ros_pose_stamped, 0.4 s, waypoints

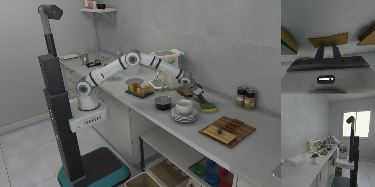R 707 -490 19, 56 -16 -82, 26 96 -1, 28. Base. Camera -471 -1466 758, 51 75 -41, 81 -58 -6
pose: {position: {x: 0.7074, y: -0.4897, z: 0.0186}, orientation: {x: 0.125, y: 0.945, z: -0.043, w: 0.300}}
gripper: {position: 0.0275}
base: {forward: 0.0000, left: 0.0000, turn_left: 0.000}

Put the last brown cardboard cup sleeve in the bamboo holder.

pose: {position: {x: 0.7067, y: -0.4887, z: 0.0641}, orientation: {x: 0.059, y: 0.958, z: -0.081, w: 0.268}}
gripper: {position: 0.0660}
base: {forward: 0.0001, left: 0.0000, turn_left: 0.000}
